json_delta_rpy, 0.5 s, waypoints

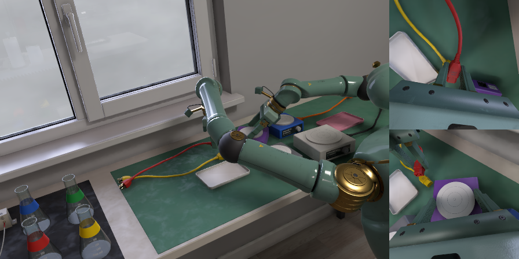R 656 201 924, 42 56 -71, 80 -60 0, 91. L 662 355 919, -2 -1 -100, 73 -69 -1, 27. Camera -360 880 1544, 82 -36 -44, -45 -88 -13

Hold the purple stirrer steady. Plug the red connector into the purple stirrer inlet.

{"right": {"position": {"x": -2.5, "y": 0.8, "z": -1.8}, "rotation": {"roll": -0.2, "pitch": 0.4, "yaw": 0.5}, "grip": 0.64}, "left": {"position": {"x": 12.2, "y": -1.8, "z": -2.8}, "rotation": {"roll": 0.0, "pitch": -0.5, "yaw": -2.7}, "grip": 0.00}}
